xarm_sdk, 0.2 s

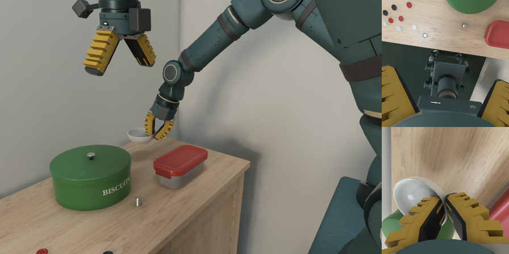R 691 -164 906, 31 17 -93, -81 -47 -36, 1. L 543 97 1148, 0 0 -100, 0 -100 0, 87. Camera 130 497 1248, 51 -78 -35, -83 -56 3
right.set_servo_cartesian([691.4, -163.6, 906.0, -159.2, -0.2, -60.1])
right.set_gripper_position(12)
left.set_servo_cartesian([542.8, 97.0, 1147.7, 180.0, 0.1, 0.0])
left.set_gripper_position(848)

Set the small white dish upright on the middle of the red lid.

right.set_servo_cartesian([640.7, -164.7, 923.0, -159.4, 0.0, -60.0])
right.set_gripper_position(0)
left.set_servo_cartesian([542.3, 96.9, 1148.0, 180.0, 0.0, 0.0])
